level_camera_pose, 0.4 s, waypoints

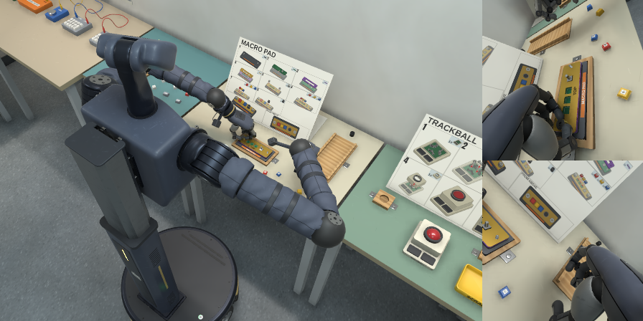R 207 1164 911, 0 100 0, 40 0 92, 32, tips 15 14 108, 16 79 109, 6 43 74, -10 40 66, -21 39 59. L 2 1217 1075, 0 100 1, -99 0 14, 3, tips 23 -34 107, 18 -59 109, 6 -44 66, -10 -40 58, -21 -40 53. Base. Camera 1236, -1 78 62, 100 1 0
R552791478500600500540500592032t500500500i500500500m500500500r500500500l500500500 L500804519500600501401500514003t500500500i500500500m500500500r500500500l500500500 B500500500

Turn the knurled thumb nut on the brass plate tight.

R550791479500600500540500592025t501505499i501495499l501500500 L501804519500600500401500514000t498495497i501506497m500499498r500499498l500499499
